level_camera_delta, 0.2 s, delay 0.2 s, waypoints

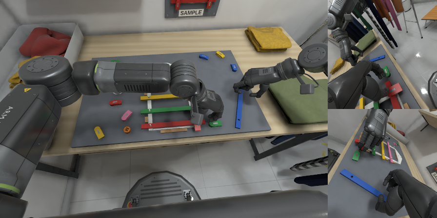R 325 468 351, 0 100 0, -95 0 32, 16, tips 17 25 106, 17 68 108, 6 43 74, -10 40 66, -22 39 59. L 151 466 246, -2 100 0, -99 -2 -10, 31, tips 14 -24 124, 23 -70 125, 6 -70 125, -10 -40 66, -22 -39 60. Base. Head -5 54. Camera 521, 0 85 52, 100 -1 0

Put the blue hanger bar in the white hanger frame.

R500539502500500500501t500501500i500498500m500500499r500500499l500500500 L452478492500500498501t501500500i501500500m500500500r500500500l500500499 B499500500 E500500
